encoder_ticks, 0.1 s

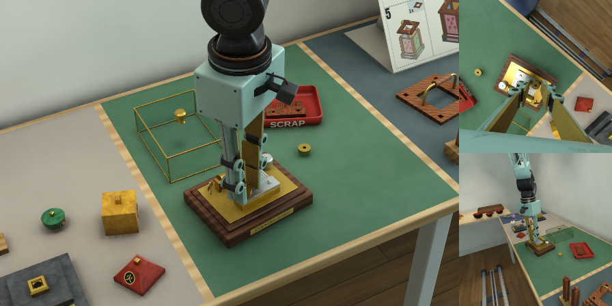R joints 36 43 113 0 24 -157, 600 -419 85, 0 0 -100, 86 51 0, 32. Torso joints 164. Camera 942 328 862, -30 -69 -66, -91 42 -4
2460,2539,3335,2045,2320,264,32,164

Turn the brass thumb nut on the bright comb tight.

2460,2539,3335,2045,2320,268,0,164
